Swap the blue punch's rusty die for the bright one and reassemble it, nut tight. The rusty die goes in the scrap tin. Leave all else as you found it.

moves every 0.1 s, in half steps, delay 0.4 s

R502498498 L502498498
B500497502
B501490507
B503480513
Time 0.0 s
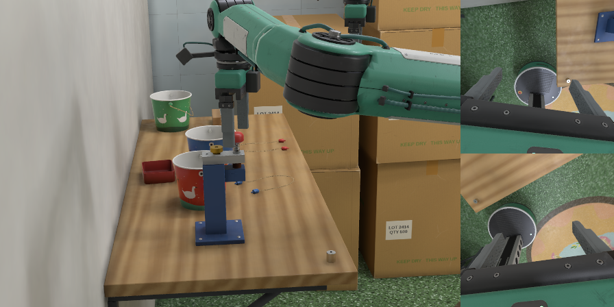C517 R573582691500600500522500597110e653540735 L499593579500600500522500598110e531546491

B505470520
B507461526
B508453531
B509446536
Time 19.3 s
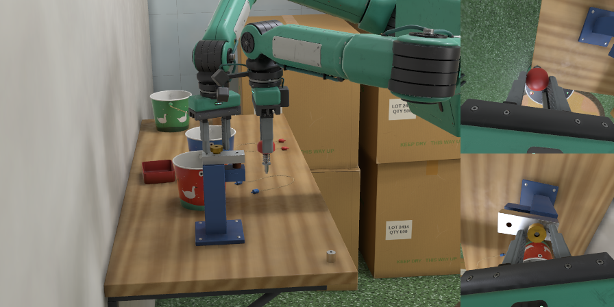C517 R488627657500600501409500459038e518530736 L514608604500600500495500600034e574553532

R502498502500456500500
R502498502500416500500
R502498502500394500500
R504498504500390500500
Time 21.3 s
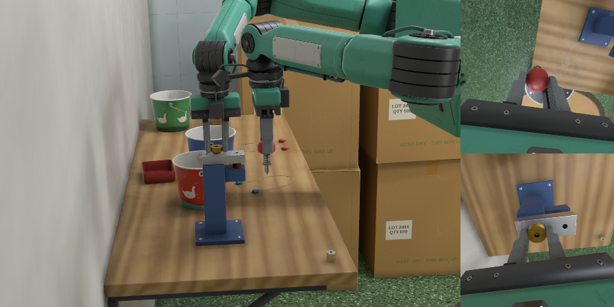C517 R489627656500600499595500532028e514547744 L514608603500600500495500600034e574553532

R497498510502390502500
R497498510502392502500
R497498508502392502500
R497498508502390502500e498510496
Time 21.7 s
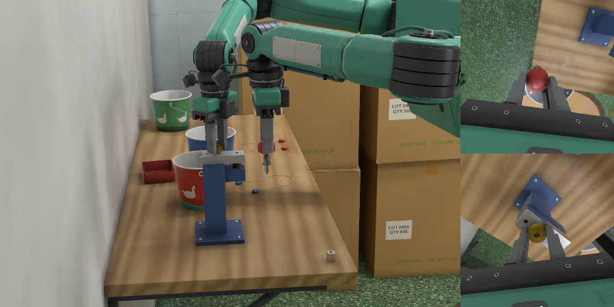C517 R489627656500600499552500585028e514548744 L514608603500600500495500600034e574553533

R497498508502390502500e500502500
R497498506502398502500
R499498506500436502500
R499500506500476502500
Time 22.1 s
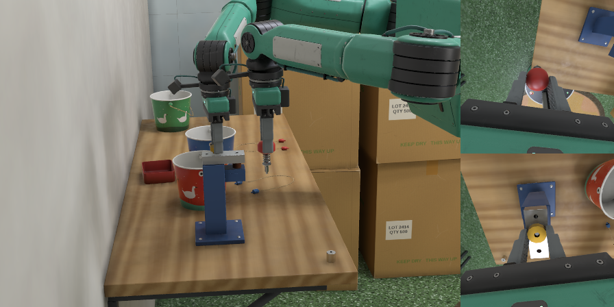C517 R489626657501600500475500597028e514551745 L514608604500600500495500600034e574553533

hold
hold
R499500506502502502510
hold
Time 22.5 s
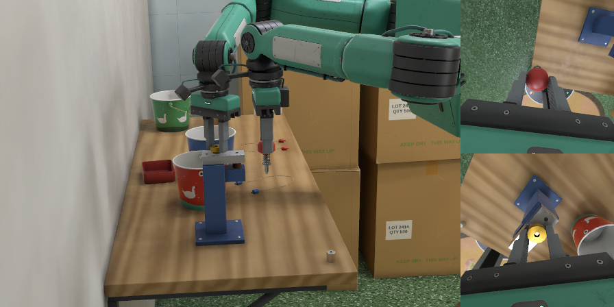C517 R489626657501600500419501558028e514552746 L514608604500600500495500600034e574553533

R500498502
hold
R504498500500508500500
R502498502500544500500
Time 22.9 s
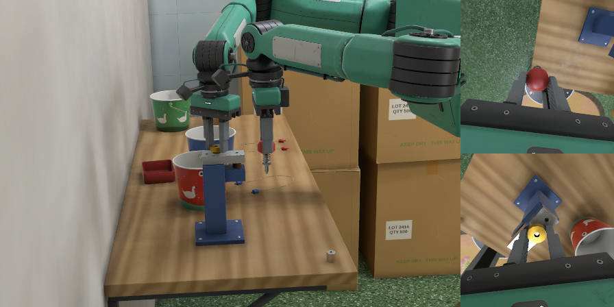C517 R489626657500600500418500558038e514552746 L514608604500600500495500600034e574553533

R502498502500586500500
R502498502498606500500e499492492
R502498500498610502500
R502496500500610502500
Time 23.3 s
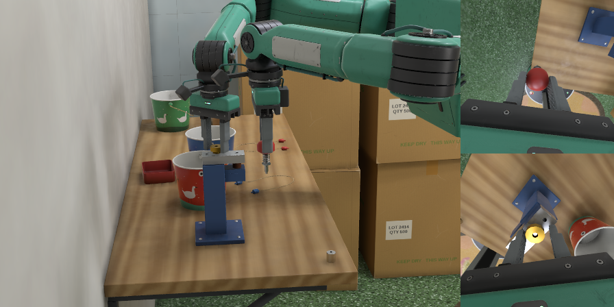C517 R489627657500600501422500563038e514552745 L514608604500600500495500600034e574553533

R502498502500610500500
R502498502498608500500e502488496
R502498502498610500500
R502498500500610500500
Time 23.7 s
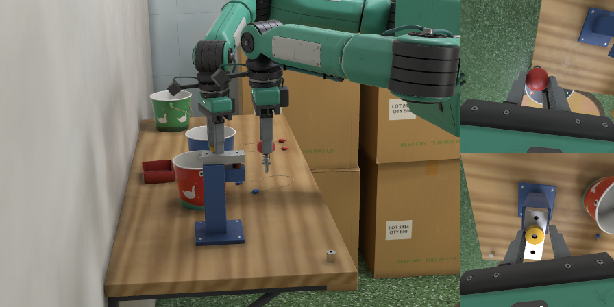C517 R488627657500600500487500599038e514550745 L514608604500600500495500600034e574553532

R502498500500610500500
R502498500500610500500
R502498502500610500500e501486492
R502498502498610500500
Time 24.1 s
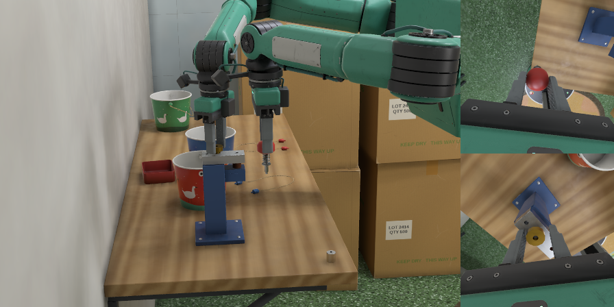C517 R488627658500600500562500578038e514547744 L514608604500600500495500600034e574553532

R502496502498610502500
R502498502500610500500
R502498500500610500500e503482488
R502498500500610500500
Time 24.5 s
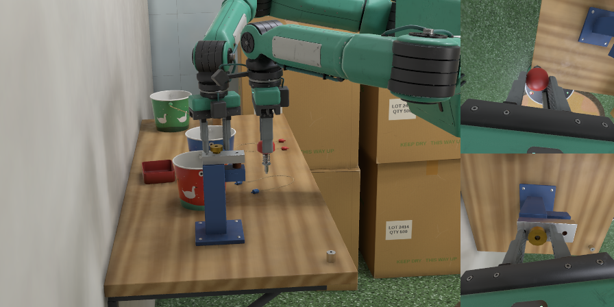C517 R488627657500600501598499519038e515546743 L514608604500600500495500600034e574553532

R502496500500610500500
R502498502500610500500
R502498502500608502500
R502498502500608502500e503482486
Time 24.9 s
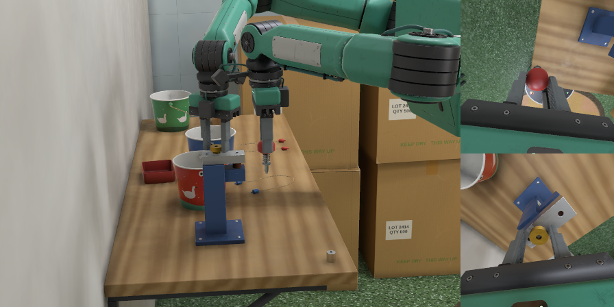C517 R488627658500600500576500434038e515541742 L514608604500600500495500600034e574553532

R502498500498610500500
R502498500498610500500
R502498502500610500500e504480483
R502498502500608500500
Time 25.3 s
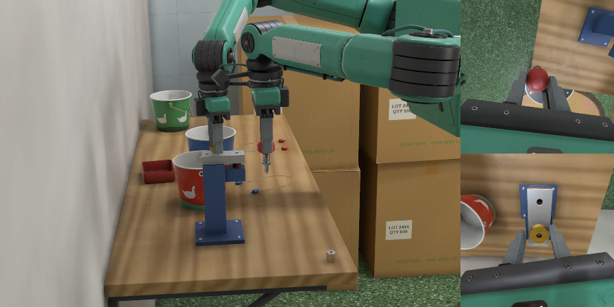C517 R488627658500600501505501400038e516537740 L514608604500600500495500600034e574553532

R502496500500602500500
R504498500500566500500
R502498502
hold
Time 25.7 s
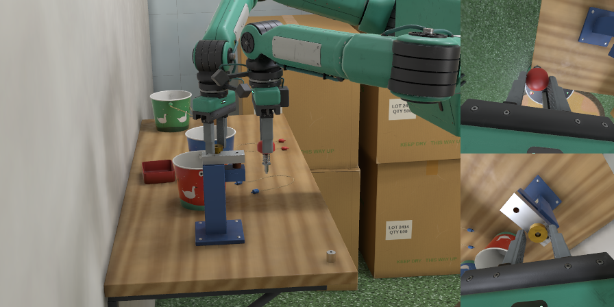C517 R488627658500600500432500427038e517532738 L514608604500600500495500600034e574553532

R502498502500500500462
hold
hold
hold
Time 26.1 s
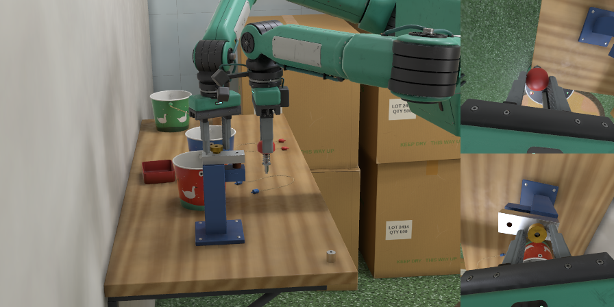C517 R488626657500600501409500459038e518531737 L514608604500600500495500600034e574553532

R502498502500492500500
R502498502500454500500
R502498502500414500500
R504498502500394500500e493524509
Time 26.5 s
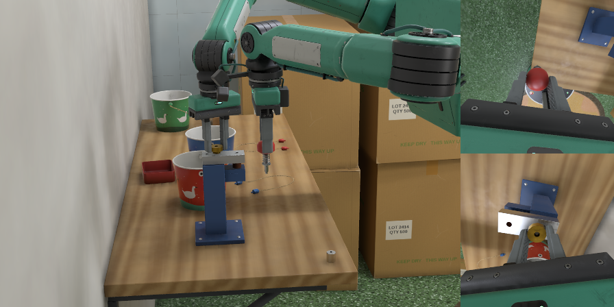C517 R488626657500600501409500459028e518531737 L514608604500600500495500600034e574553532

R504498502500392500500
R504498504500390500500
R506498503500390500500
R507498505502390500500
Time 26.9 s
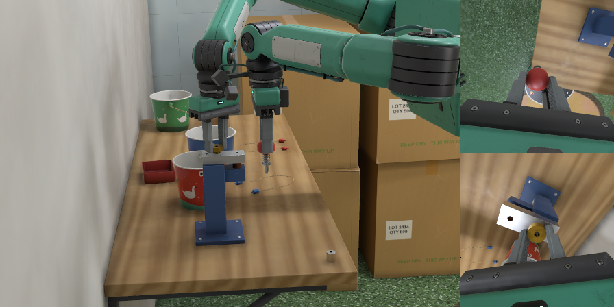C517 R488626657500600500433500425028e517534739 L514608604500600500495500600034e574553532

R507498505502390500500e494522501
R507498507502390500500
R505498508502390500500
R505498510502390500500e496518502
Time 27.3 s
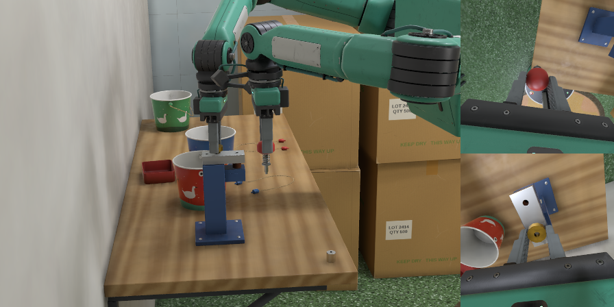C517 R488626657500600500507500400028e516539741 L514608604500600500495500600034e574553532

R505500510502390500500e496518500
R503500512502392500500e496518502
R503500512502390500500e496518502
R501500512504390502500
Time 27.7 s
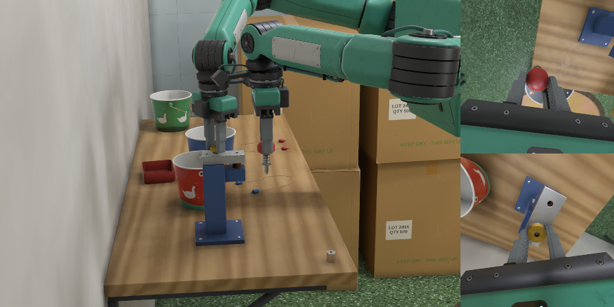C517 R488626656500600499577500437028e515542742 L514608603500600500495500600034e574553532

R501500512502390502500
R499500512502390502500
R499500512502392502500
R499500512502392502500e498510500
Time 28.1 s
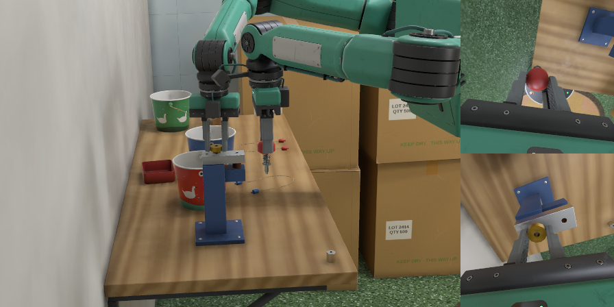C517 R489626656500600499600500502028e515545743 L514608603500600500495500600034e574553532

R497500512502390502500e498510498
R497500510502390502500e498512498
R497500510502390502500e498514500
R497500508502390502500e498512498
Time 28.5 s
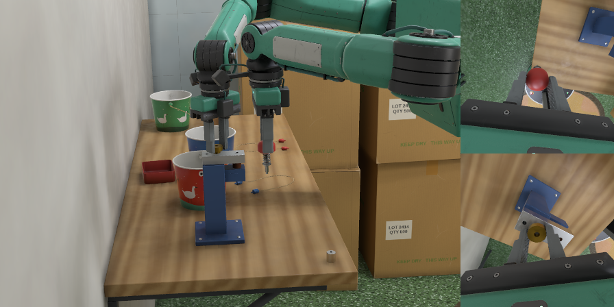C517 R489626656500600499561500579028e514549744 L514608603500600500495500600034e574553532

R497500508500392502500e498512500
R497500508500392502500e498512498
R497500506500398502500e498512496
R497500506500434502500
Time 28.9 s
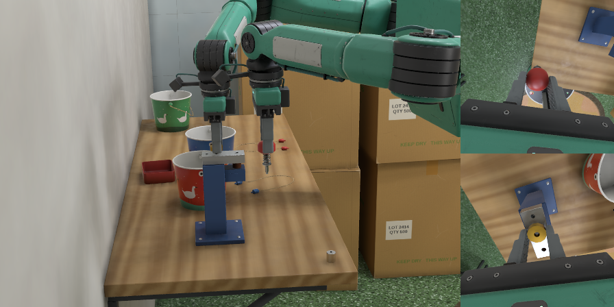C517 R489626657501600500484500599028e514551745 L514608604500600500495500600034e574553533

hold
hold
hold
R498500504500500502510
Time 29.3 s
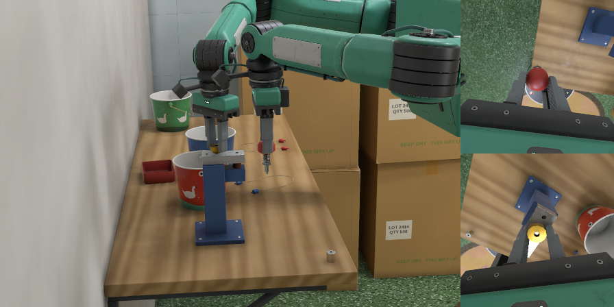C517 R489626657501600500426501567028e514552745 L514608604500600500495500600034e574553533

hold
hold
hold
R502498502500526500500
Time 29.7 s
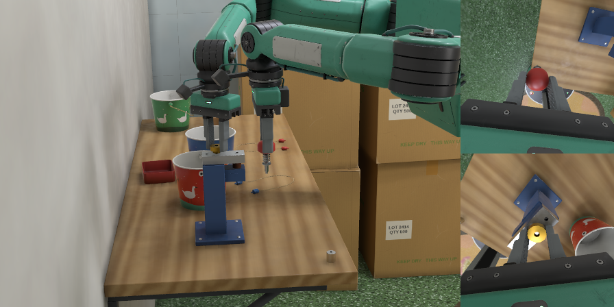C517 R489626657501600500418500558029e514553746 L514608604500600500495500600034e574553533

R502498502500568500500
R502498502500598500500e499492492
R502498500500608500500
R502498500500610500500
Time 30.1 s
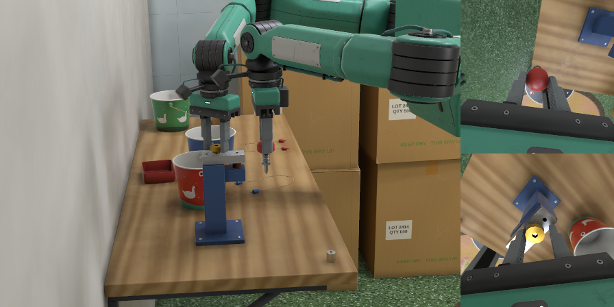C517 R488626657500600500422500563038e514552746 L514608604500600500495500600034e574553533

R502498502500610500500
R502498502500610500500e501488494
R502498500500610500500
R502498500500610502500
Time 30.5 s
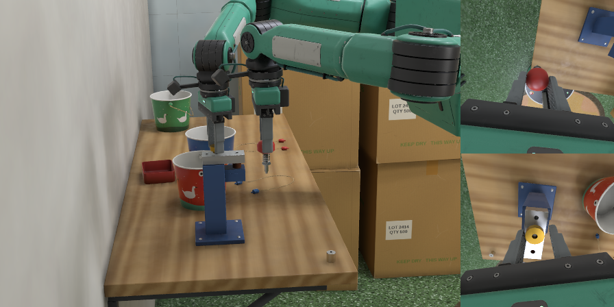C517 R488626657500600500477500597038e514551745 L514608604500600500495500600034e574553532

R502498500500610502500
R502498502498608500500e501486494
R502498502498608500500
R502498502500610500500
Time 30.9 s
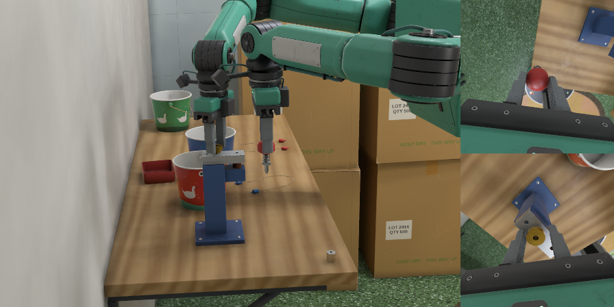C517 R488626657500600501563499578038e514548744 L514608604500600500495500600034e574553532

R504498500500610500500
R502498500500610502500
R502498502500610502500
R502498502498610500500e501486490
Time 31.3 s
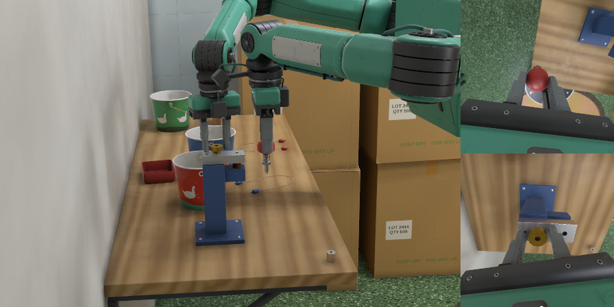C517 R488626657500600500600500510038e515545743 L514608604500600500495500600034e574553532

R502498502498610500500
R502496500500610500500
R504498500500610500500
R502498500500610500500e502484484
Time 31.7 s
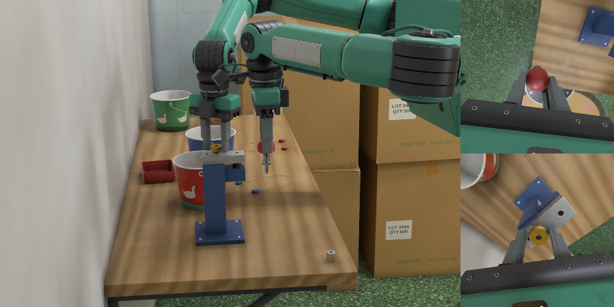C517 R488627657500600500576500434038e515542742 L514608604500600500495500600034e574553532

R502498502500610500500
R502498502500610500500
R502498502500610500500
R502498502500608500500e504480483
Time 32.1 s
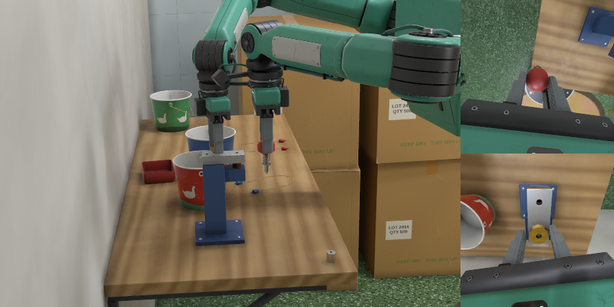C517 R489626657500600500515500401038e516539741 L514608604500600500495500600034e574553532

R502498500500608500500
R502498500500586502500
R502498502500544502500
hold
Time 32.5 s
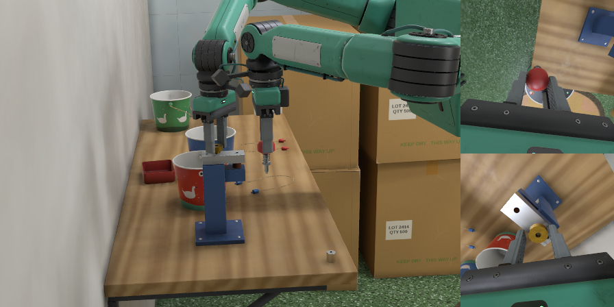C517 R489627658501600500432501427038e517534738 L514608604500600500495500600034e574553532

hold
R502498500500498500462
hold
hold
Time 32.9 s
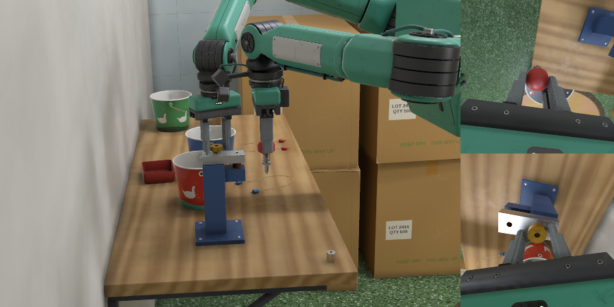C517 R488626657500600501409500459038e518531737 L514608604500600500495500600034e574553532

R502498502498500500500
R502498502498476500500
R502498502500434500500
R502498502500402500500
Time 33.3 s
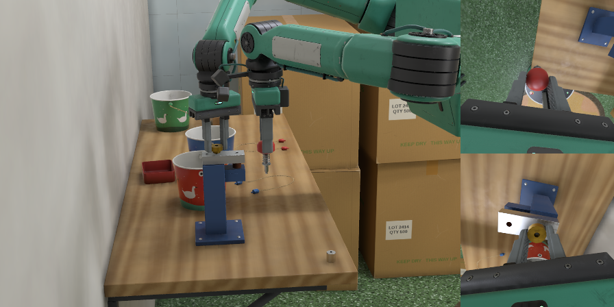C517 R488626657500600501409500458028e518531737 L514608604500600500495500600034e574553532

R504498502500392500500
R504498504502390500500e494522505
R504498504502390500500
R505498506502390500500
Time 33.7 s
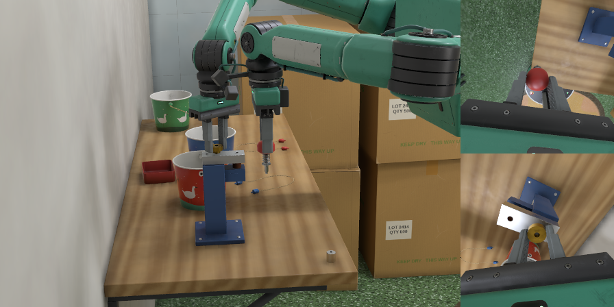C517 R488626657500600500426500433028e517533738 L514608604500600500495500600034e574553532

R507498505502390500500
R507500507502390500500e494520505
R505500508502390500500e496516504
R505500510502390500500e496518504
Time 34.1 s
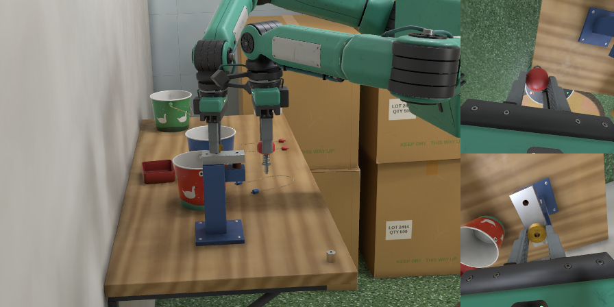C517 R488626657500600500508500400028e516538741 L514608603500600500495500600034e574553532

R505500510502390500500
R505500510502390500500
R503500512502390500500
R503500512502390502500e496516500
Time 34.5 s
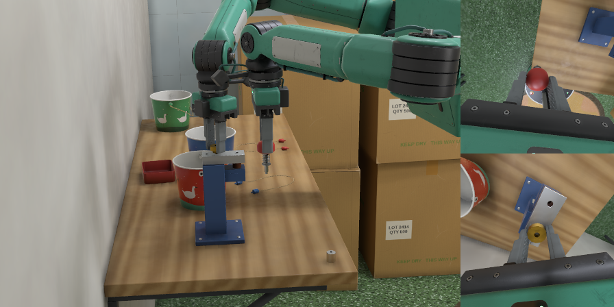C517 R488626656500600499570500429028e515541742 L514608603500600500495500600034e574553532

R501500512502390502500e498510500
R501500512502392502500
R499500512502392502500
R499500512502390502500
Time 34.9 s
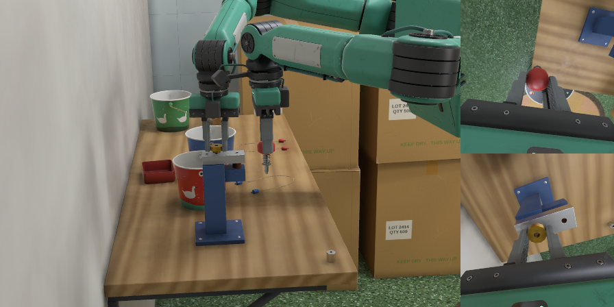C517 R489626656500600499600500502028e515545743 L514608603500600500495500600034e574553532

R497500512502390502500
R497500510502390502500e498510496
R497500510502390502500e498508496
R497500510500392502500e498510498
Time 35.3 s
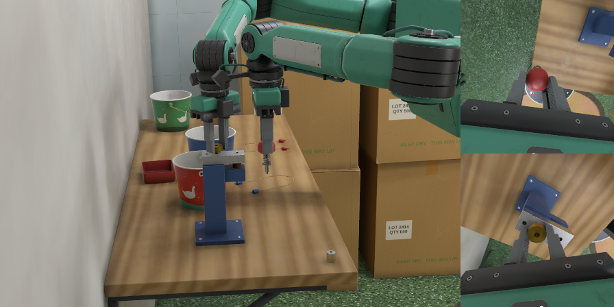C517 R489626656501600499560500580028e514549744 L514608603500600500495500600034e574553532

R497500508500392502500e498512498
R497500508500392502500e498512498
R497500506500390502500e498512498
R497500506500414502500
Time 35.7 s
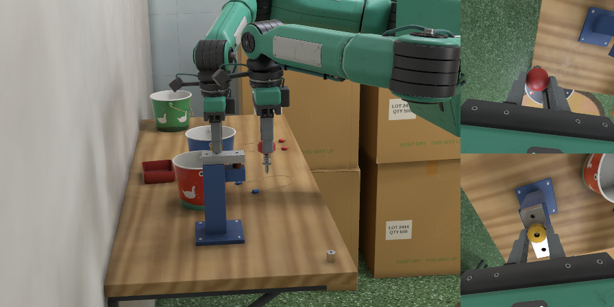C517 R489626657501600500494500600028e514550745 L514608604500600500495500600034e574553533

R499500506500458502500
hold
hold
R498500504500500502510
